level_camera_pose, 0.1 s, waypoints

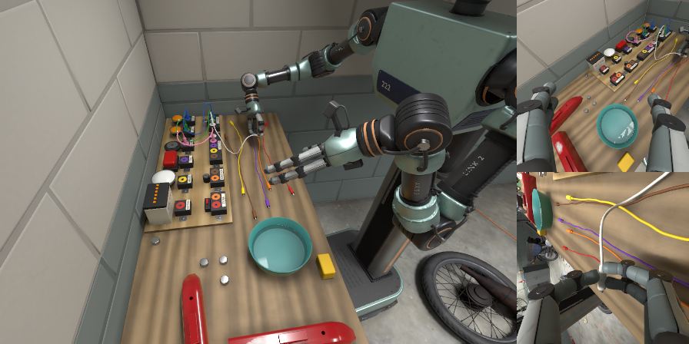R 13 639 925, 18 70 -69, -37 70 61, 4, tips 0 -13 129, 12 8 130, -12 9 131. L 79 345 412, -71 61 35, 57 22 79, 126, tips 0 75 145, 12 -74 147, -12 -74 147. Base. Camera 710, 2 67 74, 100 -2 0
R503660481518570431463570561004t500500500i500500500m500500500 L520586353429561535557522579126t500500500i500500500m500500500 B500500500

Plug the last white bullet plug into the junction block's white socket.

R488657489490541409431562536000t500512492i500490495m500488493
